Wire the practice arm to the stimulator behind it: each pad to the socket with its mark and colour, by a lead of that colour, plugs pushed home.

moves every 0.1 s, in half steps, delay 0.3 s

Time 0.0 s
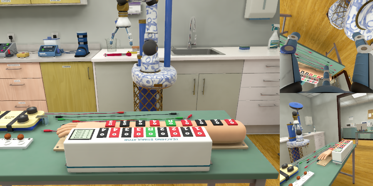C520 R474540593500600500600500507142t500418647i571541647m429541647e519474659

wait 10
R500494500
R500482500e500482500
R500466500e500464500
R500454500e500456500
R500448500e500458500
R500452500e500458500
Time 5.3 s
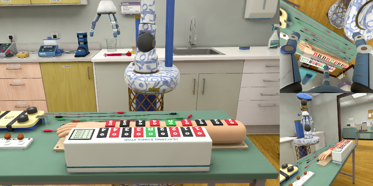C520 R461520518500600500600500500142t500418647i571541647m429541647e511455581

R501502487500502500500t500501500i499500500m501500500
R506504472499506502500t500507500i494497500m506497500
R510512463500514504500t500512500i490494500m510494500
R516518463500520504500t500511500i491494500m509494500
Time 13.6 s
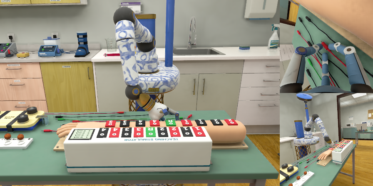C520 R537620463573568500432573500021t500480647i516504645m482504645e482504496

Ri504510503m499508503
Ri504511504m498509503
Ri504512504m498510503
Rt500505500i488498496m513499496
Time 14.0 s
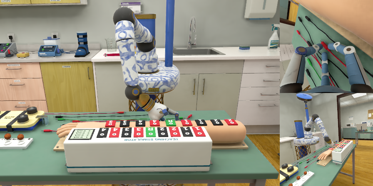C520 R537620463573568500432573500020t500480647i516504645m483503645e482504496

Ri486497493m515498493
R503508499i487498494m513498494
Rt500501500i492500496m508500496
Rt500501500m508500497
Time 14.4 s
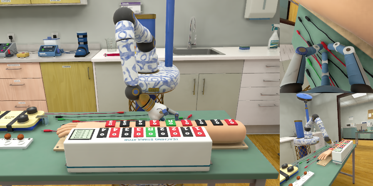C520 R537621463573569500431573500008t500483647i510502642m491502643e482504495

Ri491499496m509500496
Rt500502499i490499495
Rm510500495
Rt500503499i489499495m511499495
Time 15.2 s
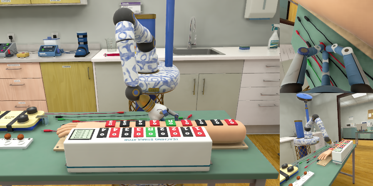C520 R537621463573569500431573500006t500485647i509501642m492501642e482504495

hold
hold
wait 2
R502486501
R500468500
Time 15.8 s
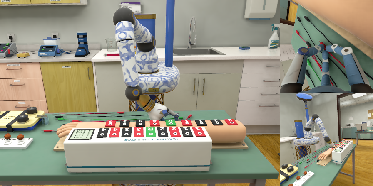C520 R537621463573569500431573500006t500485647i509501642m492501642e482504495

R494448498499496502500
R485432496499490506500
R465426489499476517500
R448426484497464527500
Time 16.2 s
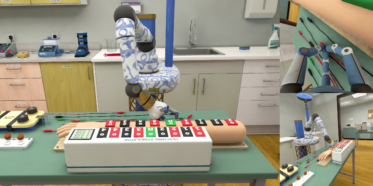C520 R537615463572569500431572499005t500486646i509502642m492502642e484499498

R440434478495460533500
R438444478492458534500
R438452478490458533500
R440456477488458532500
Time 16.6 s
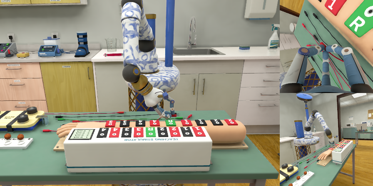C520 R526599460557581513421559481005t500486646i509502642m492502642e494486504

R440458477484458532500
R440462477481460533500
R440464477479462533500
R440466477476462531500
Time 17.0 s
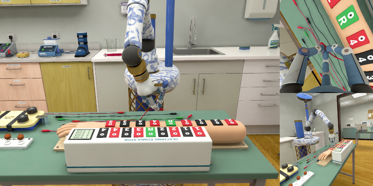C520 R511589455528594517421533448005t500486646i509502642m492502642e500481507

R440468477472462529500
R442470477470464529500
R444472478468466528500
R447474477465468526500
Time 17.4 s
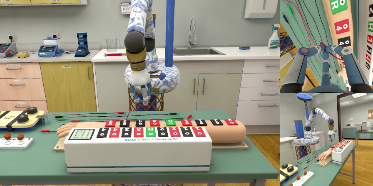C520 R499583451506600506432509427005t500486646i508502642m492502642e504475513

R447478477461470525500
R447480477460472522500
R449482478458476521500
R451486477455478520500
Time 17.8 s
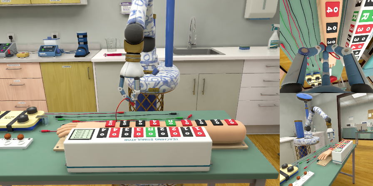C520 R486577445489597480453477415005t500486646i508502642m492502642e505468522

R453492478453482519500
R457502479453484517500
R467518481457488514500
R471534486465494511500
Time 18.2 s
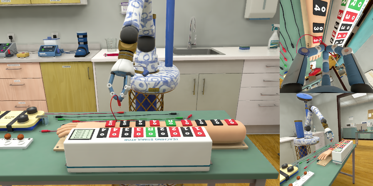C520 R475574439482583447473444422005t500486646i508502642m492502642e503465527

R484544491480498507500
R494546498
R499536502
R499524502
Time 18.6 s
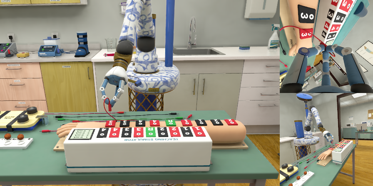C520 R470580435480566428482425436005t500486646i508502642m492502642e502470520

R500512500
hold
hold
hold
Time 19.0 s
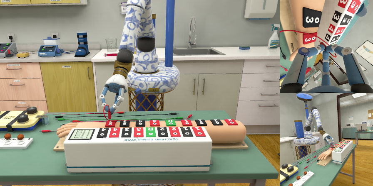C520 R470585435479566427483425437005t500486646i508502642m492502642e501474515

hold
hold
hold
hold
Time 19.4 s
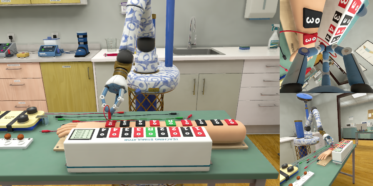C520 R470585435479566428482425437005t500486646i508502642m492502642e501474515

hold
hold
R503504508t500498500
R504506515i489498494
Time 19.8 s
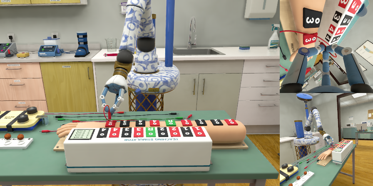C520 R470585435479566428482425437005t500486646i508502642m492502642e501474515

R505508518t500497501
R506508516i488498494m511498494
R501508507t500500501
R496508498t500501500m512499494
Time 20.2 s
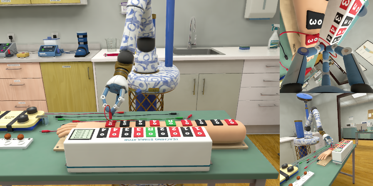C520 R471586437479566427482425437006t500484646i508502642m492502642e502474515

R493510495
R493508495
R497508497
R499510497
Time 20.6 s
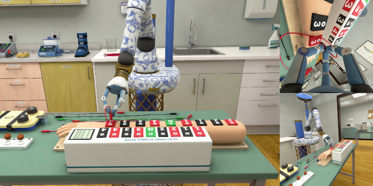C520 R470589437479566428482425437006t500484647i508502642m492502642e501475514

R501510498
hold
hold
R500500500m512495493
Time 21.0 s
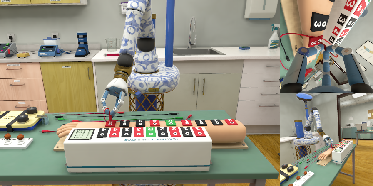C520 R470589437479565427482424437007t500484647i508505643m492505643e501476513

R500494500
R500488500
R500486500m511498494
hold
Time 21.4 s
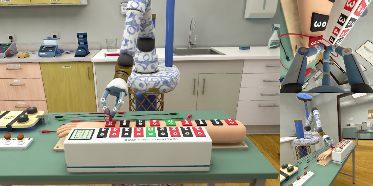C520 R470589437479566427482425437006t500484647i508503643m493503643e501475513

hold
hold
R502500501
R504502502
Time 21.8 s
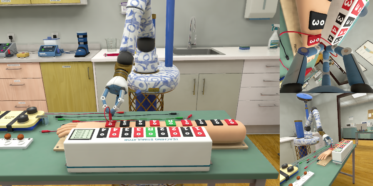C520 R470587437479566428482425437006t500484647i508502643m493503643e501474514

R501504498
R496506494
R494508493
R495508496
R497510501
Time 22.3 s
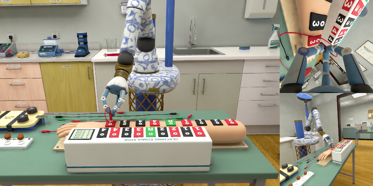C520 R470588437479566428482425437006t500484647i508502643m493503643e501475514

R500510504
hold
hold
hold
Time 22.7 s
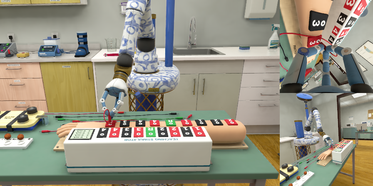C520 R469590436479566427482425437006t500484647i508503643m493503643e501476512

R500506500512498497500
R501510498525498491500
R499510497538500488500
R499512497545500487500
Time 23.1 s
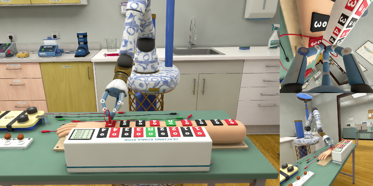C520 R470591436480567428482425436006t500484647i508503643m493503643e500476512

R499512497537500490500
R499514497527500492500
hold
R500516500507500499500
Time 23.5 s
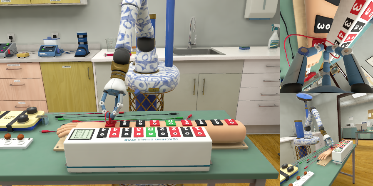C520 R469592437486584448478446419007t500484647i508504642m492505643e491475516

hold
hold
hold
R499510497t500497500i509505505m492504504
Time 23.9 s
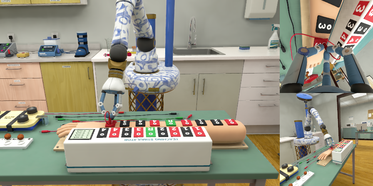C520 R469592437487588455476453415008t500484647i508505642m491506643e489475516

R499502497t500496499i512506505m489505504
R500498496i514507505m488506504
R499494497t500498500i507504502m494503502
R500494500i501500500m499500500
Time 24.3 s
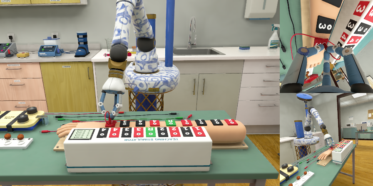C520 R469592437487589456476454414012t500483647i510506644m489507645e489475516

R500492500i498499499m502499499
R502482501
R502468505
R497450512503496499500
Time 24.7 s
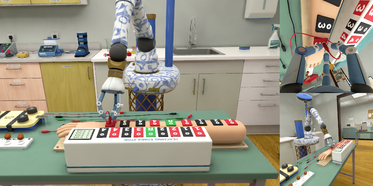C520 R469591436487589456476454414027t500480647i519511647m481511647e488475517

R491440516507490499500
R473450521517476496500
R459470524524464495500
R449486522528458497500
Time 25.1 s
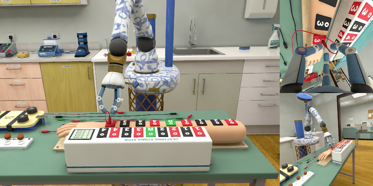C520 R469583438489590457478456413025t500480647i518510646m482510646e486470524

R450498520529456499500
R453506519528456501500
R451510518529458504500
R452512516530458506500
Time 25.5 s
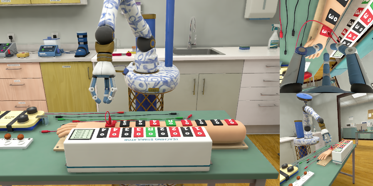C520 R460577444501597475506475403025t500480647i518511646m482510646e471474528

R452514516528456510500
R453516517526456511500
R453518517524458515500
R454522515525458517500
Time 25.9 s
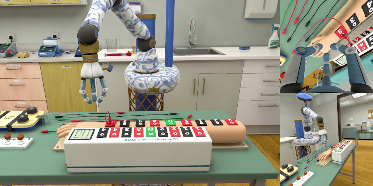C520 R450579448502600494534494406025t500480647i518511646m482510646e464483522

R454522515524458519500
R454522515522458520500
R453524517518456523500
R453528517518456525500
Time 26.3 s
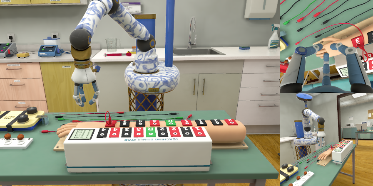C520 R440583452491599512561515423025t500480647i518511646m482510646e463489516

R453528517518458525500
R454530515515458526500e505504493
R454532515510456528500
R452536516507456529500
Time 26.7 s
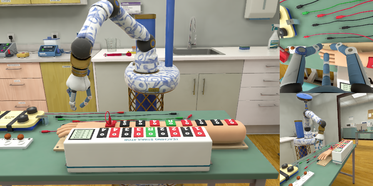C520 R429588456470593520578536449025t500480647i518511646m482510646e465492512

R452538516507456529500
R450544515504458530500
R448550515503458529500
R451556514500464524500e500528480
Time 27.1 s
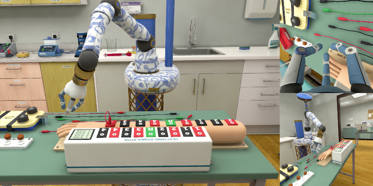C520 R417595459446583514580556479025t500480647i518510646m482510646e466492511

R457560510499474517500
R469556506498484510500
R480548502
R487534499
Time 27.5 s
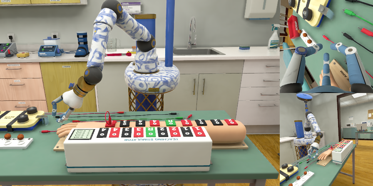C520 R405606461429570498570571502025t500480647i518510646m482510646e466498507

R492520499
R497510501
hold
hold
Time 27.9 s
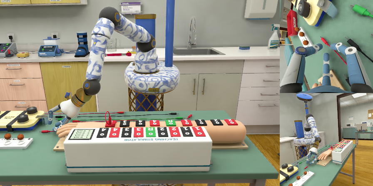C520 R401615461427568495568573505025t500480647i518510646m482510646e465504504

hold
R498498499
R494500499
R490500498500502500500
R488500497
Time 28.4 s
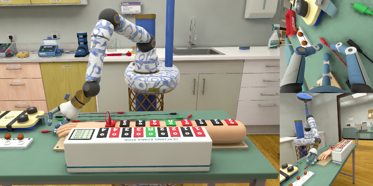C520 R400615461427568494568573505025t500480647i518510646m482510646e465505504

R488502497
R488502497500502500500
R491500496
R491500496
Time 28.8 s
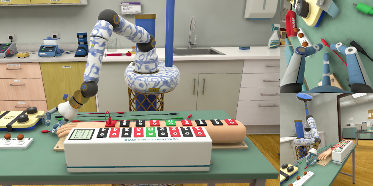C520 R397616461427568495568573504025t500480647i518510646m482510646e464506504

R488500497500502500500
R488500497
R490502498
R492504499
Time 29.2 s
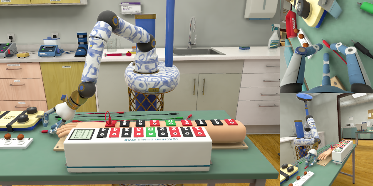C520 R395616460427568496568573504025t500480647i518510646m482510646e463507504

R491506501
R491508501
R494508499
R496508498
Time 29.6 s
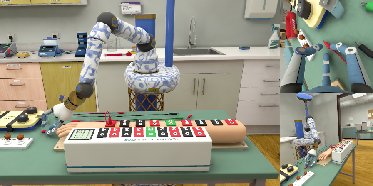C520 R393617460427568497568573504025t500480647i518510646m482510646e462509504

R498508499
R500510500
R500500500
Ri499502501m500502501
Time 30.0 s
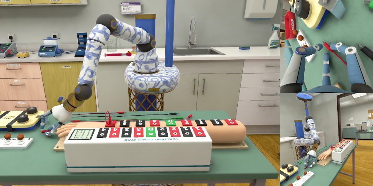C520 R392618459427568496568573503024t500480647i518509646m483509646e461510503

hold
Ri500501501
hold
hold
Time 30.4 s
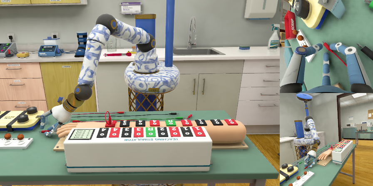C520 R392618459427568496568573504024t500480647i517509646m483509646e461510503

R504492502
R506484501
R507474499
R507472499
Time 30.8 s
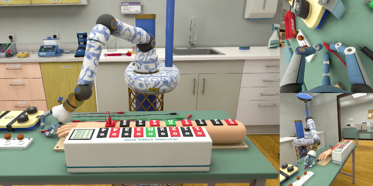C520 R393618460427568497568573504024t500480647i517510647m483510647e462510504

R506476501
R504482500
R504490502
hold
